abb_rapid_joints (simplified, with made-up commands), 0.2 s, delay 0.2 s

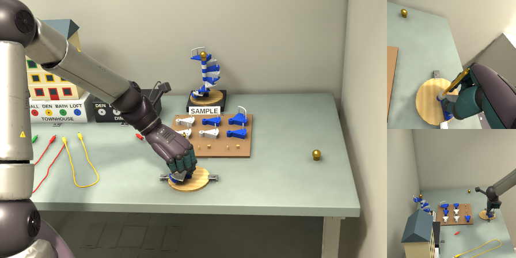R joints -47 34 -23 105 -35 48 134, 517 110 844, 21 6 -98, 22 -97 -1, 8, tips 16 30 124, 16 63 126, 7 44 69, -10 42 60, -21 40 56. Torso joints 589. Base. Camera -50 -759 1549, 50 71 -50, 79 -61 -8
MoveAbsJ [-46.9,34.0,-23.3,104.9,-35.3,47.6,134.0], v10, fine, tool0;
g_MoveTo 8.4;
Set_thumb [15.8,30.0,124.1];
Set_index [15.5,62.9,125.6];
Set_middle [6.6,43.7,68.8];
Set_ring [-10.0,41.5,60.3];
Set_little [-21.5,39.8,55.6];
Set_torso [588.6];
Set_base [0.0,0.0,0.0];

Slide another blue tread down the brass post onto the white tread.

MoveAbsJ [-45.3,18.6,-23.0,110.0,-41.0,45.0,116.2], v400, fine, tool0;
g_MoveTo 10.8;
Set_thumb [14.8,29.2,124.0];
Set_index [15.1,65.0,125.7];
Set_middle [6.6,44.7,71.9];
Set_ring [-10.0,41.5,62.3];
Set_little [-21.5,38.8,58.6];
